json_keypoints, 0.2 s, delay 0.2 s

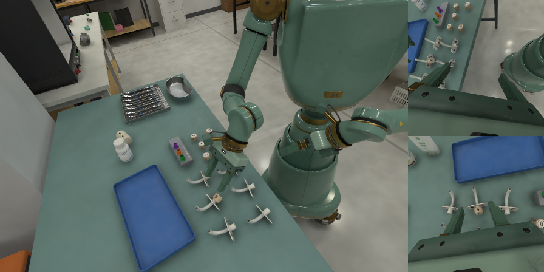R 511 -363 113, 40 -40 -83, -70 -72 1, 55. L 376 -126 124, -24 -62 -75, -57 71 -41, 110. Camera 879 -241 660, -69 -25 -68, -22 97 -13
{"right": {"points": [463.3, -315.6, 212.6, 537.2, -336.2, 113.0, 484.6, -390.2, 113.7]}, "left": {"points": [404.1, -51.6, 214.0, 338.8, -79.6, 97.5, 412.8, -172.3, 150.8]}}

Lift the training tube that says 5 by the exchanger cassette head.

{"right": {"points": [463.7, -315.8, 189.0, 537.7, -336.5, 89.5, 485.1, -390.4, 90.1]}, "left": {"points": [404.3, -52.4, 190.9, 339.0, -80.5, 74.5, 412.9, -173.1, 127.9]}}
